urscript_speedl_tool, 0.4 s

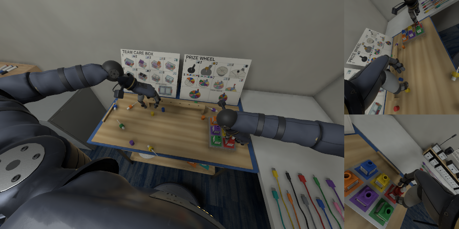R 301 530 253, 0 100 0, 100 0 3, 29, tips 15 25 124, 24 69 126, 6 68 125, -10 41 60, -22 40 54. L -110 431 385, 0 100 0, -98 0 -20, 34, tips 15 -23 124, 24 -71 125, 6 -72 126, -10 -41 66, -21 -39 59. Base. Head 23 53. Camera 624, 0 79 61, 100 0 0

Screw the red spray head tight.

speedl(in_tool([0.001, 0.003, -0.002, 0.01, 0.00, -1.92]), a=5) # right
rq_move(176) # right
set_thumb([0.000, 0.000, 0.000]) # right
set_index([0.000, 0.000, 0.000]) # right
set_middle([0.003, 0.001, -0.002]) # right
set_ring([0.000, 0.000, 0.003]) # right
set_little([-0.002, 0.002, 0.000]) # right
speedl(in_tool([0.000, 0.000, 0.000, 0.00, 0.00, 0.00]), a=5) # left
rq_move(166) # left
set_thumb([0.000, 0.000, 0.000]) # left
set_index([0.000, 0.000, 0.000]) # left
set_middle([0.000, 0.000, 0.000]) # left
set_ring([0.000, 0.000, 0.000]) # left
set_little([0.000, 0.000, 0.000]) # left
set_base([0.000, 0.000, 0.000])
set_head([0.00, 0.00])
